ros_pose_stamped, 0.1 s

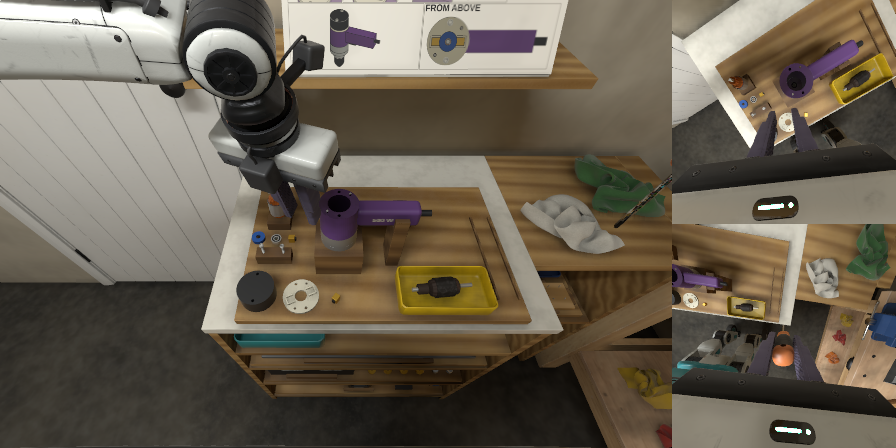R 403 -373 391, 0 0 -100, 0 -100 0, 33. L 441 51 215, 21 -10 -97, -38 -92 1, 28. Base. Head 0 52. Camera 145 0 561, 62 0 -79, 0 -100 0
right_pose: {position: {x: 0.4032, y: -0.3734, z: 0.3907}, orientation: {x: -1.000, y: 0.001, z: -0.001, w: 0.000}}
right_gripper: {position: 0.0325}
left_pose: {position: {x: 0.4407, y: 0.0511, z: 0.2148}, orientation: {x: 0.974, y: -0.193, z: 0.113, w: 0.028}}
left_gripper: {position: 0.0284}
base: {forward: 0.0000, left: 0.0000, turn_left: 0.000}
head: {pan: 0.002, tilt: 0.907}

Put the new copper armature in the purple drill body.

right_pose: {position: {x: 0.4033, y: -0.3732, z: 0.3908}, orientation: {x: -1.000, y: 0.001, z: 0.000, w: 0.000}}
right_gripper: {position: 0.0001}
left_pose: {position: {x: 0.4701, y: 0.0815, z: 0.2116}, orientation: {x: 0.987, y: -0.121, z: 0.107, w: 0.016}}
left_gripper: {position: 0.0334}
base: {forward: 0.0000, left: 0.0001, turn_left: 0.000}
head: {pan: 0.002, tilt: 0.905}
